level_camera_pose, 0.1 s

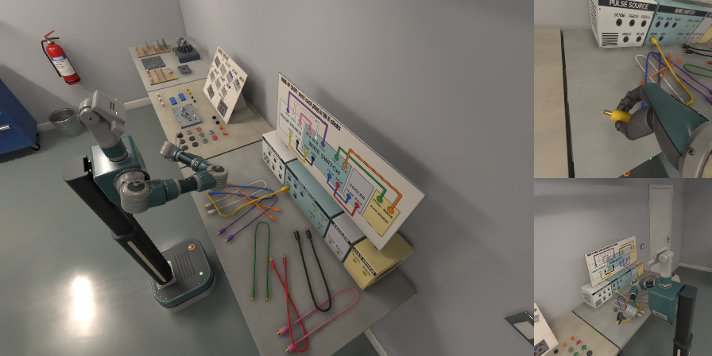R -380 1033 991, 1 91 41, 98 7 -19, 17, tips 13 32 124, 22 63 125, 7 64 125, -10 43 56, -22 42 50. Base. Camera 1979, 0 76 65, 100 -1 0
R405758498501591541598507481017t500500500i500500500m500500500r500500500l500500500 B500500500

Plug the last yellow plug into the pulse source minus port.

R414761495503590543592514463002t508539480i498479492m498480490l501500500
